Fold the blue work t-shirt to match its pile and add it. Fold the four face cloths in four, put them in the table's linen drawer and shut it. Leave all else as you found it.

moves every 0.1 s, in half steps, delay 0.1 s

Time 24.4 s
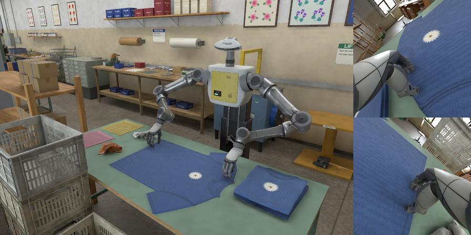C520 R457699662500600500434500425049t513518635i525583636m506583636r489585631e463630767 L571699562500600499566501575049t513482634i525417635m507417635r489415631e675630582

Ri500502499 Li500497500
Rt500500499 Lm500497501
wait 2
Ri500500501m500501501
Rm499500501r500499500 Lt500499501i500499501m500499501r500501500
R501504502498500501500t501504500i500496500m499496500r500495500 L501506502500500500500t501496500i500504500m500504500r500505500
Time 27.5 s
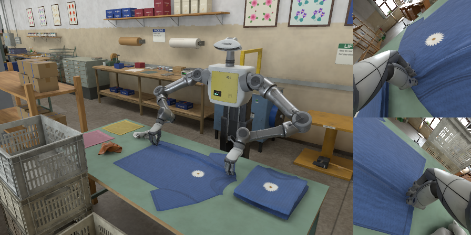C520 R457699662498600498434498425001t516536635i525553635m508554636r489551632e464630768 L571699562498600498566503575001t517461635i524445636m508444636r489448632e676631582

Rt504534485i496482491 Lt504465484
Rt504534485i496481491 Lt504465484
Rt504534485 Lt504465484
Rt504534485 Lt504465484
Rt504534485m497488494 Lt504465484
Rt504535485 Lt504465484
Rt504535485 Lt504465484
Rt504535485 Lt504465484
R501502502t504535485 L501504502t504465484
R500496500502500499500t504535485 L501500502502500499500t504465484
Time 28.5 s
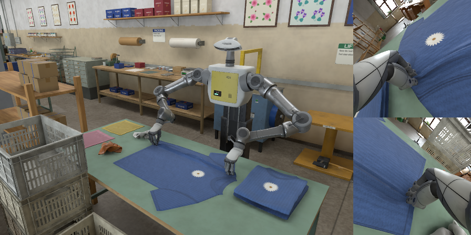C520 R457699662498600498434497425000t516537635i525552635m509554636r489551632e464630768 L571699562498600498566503575001t517461635i525445636m508444636r489448632e676631583

R499488498t504535485 L500490500t504465484
R495474497503500497500t504535485m496487494 L497476497503500497500t504465484
R493462495t504534485 L498462494t504465484
R492454494502500499500t504534485 L495456491500500497500t504465484
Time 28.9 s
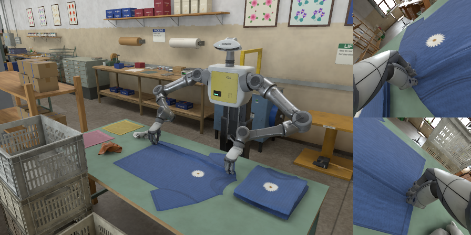C520 R457697661499600499434499425000t516538635i525552635m509555637r489551632e463629768 L570697562499600500566501575001t517461635i525445636m508443636r489448632e675629581

R491452492t504534485 L494454490t504465484
R488452489t504534485 L491454487t504465484
R487454485t504534485 L488454484t504465484
R484456485t504534485 L487454482t504465484
